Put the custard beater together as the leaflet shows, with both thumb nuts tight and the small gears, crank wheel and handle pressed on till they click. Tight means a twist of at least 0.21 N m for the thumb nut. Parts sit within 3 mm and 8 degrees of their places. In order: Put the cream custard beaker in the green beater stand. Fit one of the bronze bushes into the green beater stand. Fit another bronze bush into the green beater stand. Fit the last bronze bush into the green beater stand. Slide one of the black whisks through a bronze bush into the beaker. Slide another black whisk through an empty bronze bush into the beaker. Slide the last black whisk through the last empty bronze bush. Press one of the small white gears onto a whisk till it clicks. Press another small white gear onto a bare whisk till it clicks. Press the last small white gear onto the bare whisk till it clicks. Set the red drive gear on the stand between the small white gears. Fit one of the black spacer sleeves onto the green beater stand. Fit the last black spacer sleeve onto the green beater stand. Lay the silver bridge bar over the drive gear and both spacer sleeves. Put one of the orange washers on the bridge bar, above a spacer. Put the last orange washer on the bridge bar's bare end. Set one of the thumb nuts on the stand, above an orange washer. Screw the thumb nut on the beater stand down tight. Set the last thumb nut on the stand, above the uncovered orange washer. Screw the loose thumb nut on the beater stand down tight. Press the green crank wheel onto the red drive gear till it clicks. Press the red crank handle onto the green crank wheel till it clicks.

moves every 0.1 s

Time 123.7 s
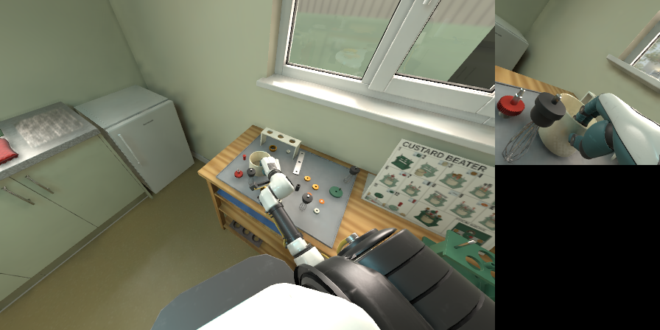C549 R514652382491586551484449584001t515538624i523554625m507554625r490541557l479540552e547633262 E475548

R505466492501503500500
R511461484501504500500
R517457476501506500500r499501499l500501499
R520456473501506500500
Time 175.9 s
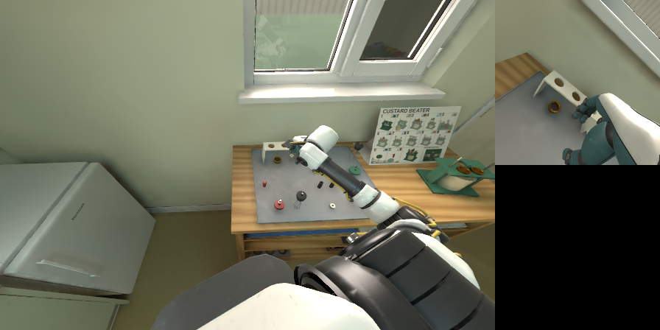C549 R548632382499600506490493599051t515513624i524579625m506580625r490540566l478539560e591600286 E475548

R495497498t533520498i501521498m500514502r500499508l500500502
Rt551542484i502542490m500537500r498512538l499501517
Rt547562466i502549479m499554489r494556553l492527542
Rt516568455i501536480m498556477r493599525l482570533
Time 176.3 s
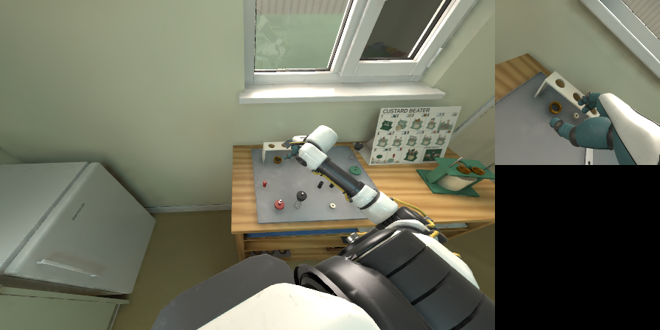C549 R547631382499600507490493599051t566551611i526620616m506616625r488553606l478541581e592601286 E475548

Rt489553463i501523482m498536478r495590494l483578509
Rt483528480i500509492m499511492r499542485l487553487
Rt488509495i500501499m500498501r500510492l496518488
Rt495498505i501491508m500467519r501488508l497504496
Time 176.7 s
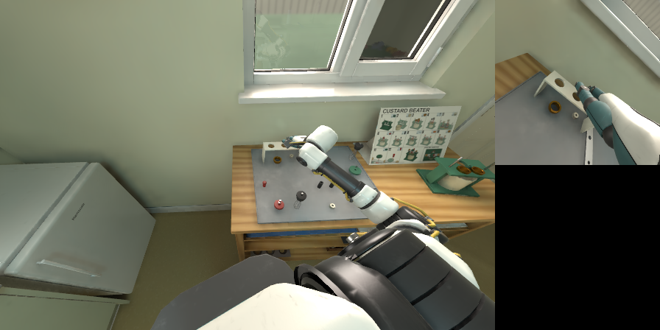C549 R547631382499600507490493599026t558603575i526640600m504648608r483637605l460617590e591601286 E475548

Rt494488514i502482514m500415509r503442515l502476513
Rt486482517i503478516m501398467r506405486l513433506
Rt480481513i501478513m501429440r506418451l519422472
Rt482487506m501476449r504459443l513447453
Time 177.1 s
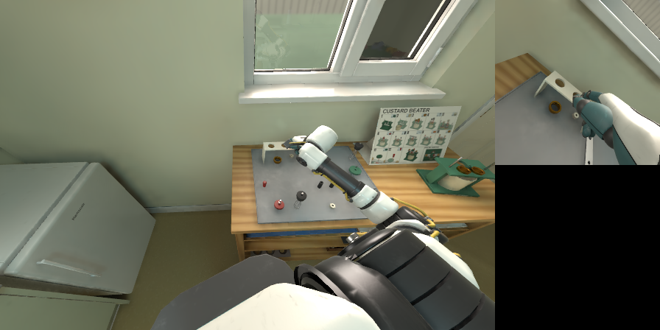C549 R547631382499600507490493599000t543586592i529617618m505541586r489544595l471552595e591601286 E475548

Rt490493502l508484462
Rt497498500i500498501m500501494l503500487
Rt500498501r500501495l501501495
R498504500
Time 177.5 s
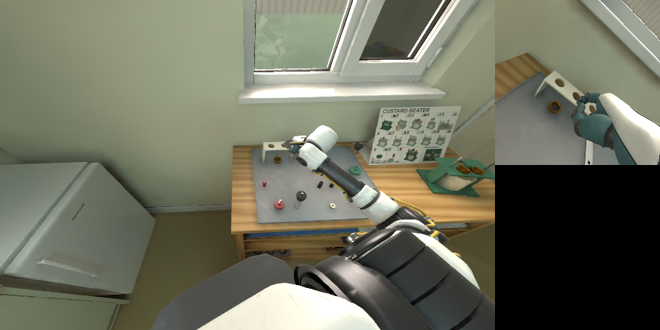C549 R547631382499600507490493599000t533580594i528610621m505540564r491537561l478536557e591601286 E475548

R497513500501500500500l500501497
R495525501502500500500t499499500
R494533502503499500500
R494538503503499500500
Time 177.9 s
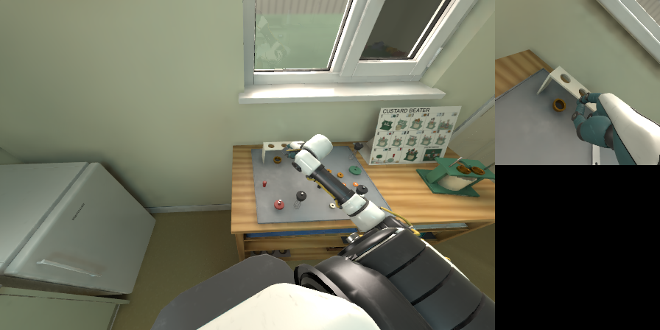C549 R546641382499600509489491599000t533578594i528610621m505541564r490538559l478537554e584610283 E475548

R494538503504499500500
R494535502
R496530501503499500500
R497522501
